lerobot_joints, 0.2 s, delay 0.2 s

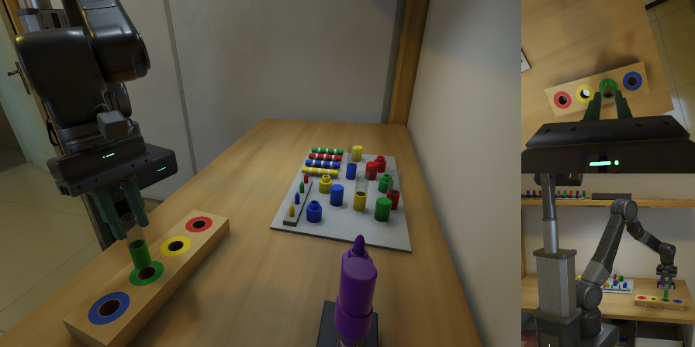R joints 22 41 80 6 48 -26, 571 -256 132, 21 0 -98, 0 -100 0, 25. Torso joints 404. Base. Camera 934 -409 370, -55 71 -44, 81 59 -5
{"j1.pos": 21.9, "j2.pos": 40.7, "j3.pos": 79.6, "j4.pos": 6.2, "j5.pos": 48.5, "j6.pos": -25.6, "grip.pos": 23, "t1.pos": 403.6, "forward.pos": 0.0, "left.pos": 0.0, "turn_left.pos": 0.0}

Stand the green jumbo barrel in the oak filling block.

{"j1.pos": 21.9, "j2.pos": 41.2, "j3.pos": 80.0, "j4.pos": 6.2, "j5.pos": 47.6, "j6.pos": -25.6, "grip.pos": 18, "t1.pos": 403.6, "forward.pos": -0.1, "left.pos": -0.3, "turn_left.pos": 0.0}
